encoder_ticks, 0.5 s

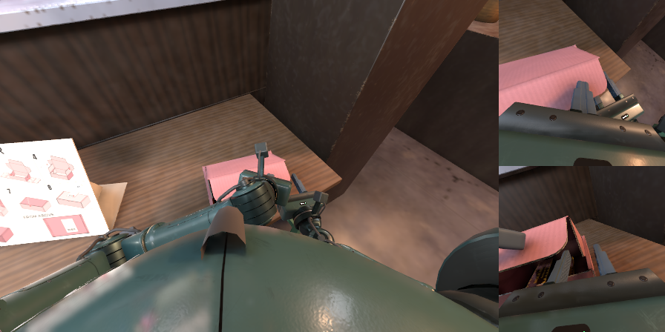R joints -7 36 -45 112 -73 -40 102, 431 -151 892, 98 15 -10, 15 -99 -7, 43. L joints 31 7 -71 116 -5 -89 52, 396 -89 957, 68 -29 -67, -40 -92 -1, 0. Torso joints 466. Base. Head -5 52. Camera 104 -7 1387, 62 -6 -78, -9 -100 0
1963,2459,1540,3321,1217,1592,3207,43,2406,2124,1241,3364,1988,1039,2641,0,466,0,0,2048,1988,2636

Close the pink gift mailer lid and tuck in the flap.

2122,2732,1494,3409,1760,1667,2937,44,2406,2125,1243,3363,1989,1041,2641,0,466,0,0,2048,1988,2636
